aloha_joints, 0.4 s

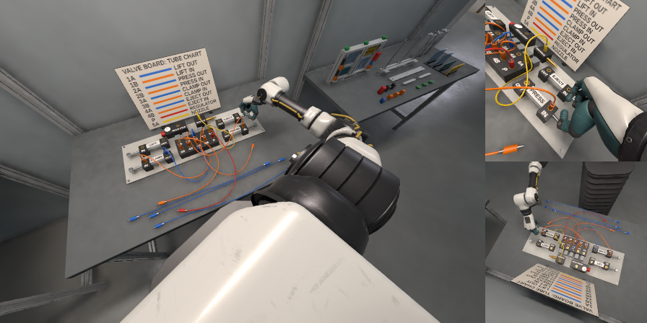R joints 0 57 90 69 -53 -1, 447 -491 99, 0 21 -98, 100 1 0, 10, tips 18 29 106, 18 64 108, 7 44 73, -10 39 64, -22 40 57. Torso joints 429. Base. Head -45 60. Camera 39 -53 695, 35 -35 -87, -71 -71 0
[-0.001, 0.991, 1.571, 1.210, -0.923, -0.020, 0.10, 0.018, 0.029, 0.106, 0.018, 0.064, 0.108, 0.007, 0.044, 0.073, -0.010, 0.039, 0.064, -0.022, 0.040, 0.057, 0.429, 0.000, 0.000, 0.000, -0.784, 1.047]

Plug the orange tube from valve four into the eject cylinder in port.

[-0.037, 1.020, 1.742, 0.961, -1.023, -0.042, 0.10, 0.018, 0.029, 0.106, 0.018, 0.064, 0.108, 0.007, 0.044, 0.074, -0.010, 0.039, 0.066, -0.021, 0.040, 0.059, 0.429, 0.000, 0.000, 0.000, -0.783, 1.047]
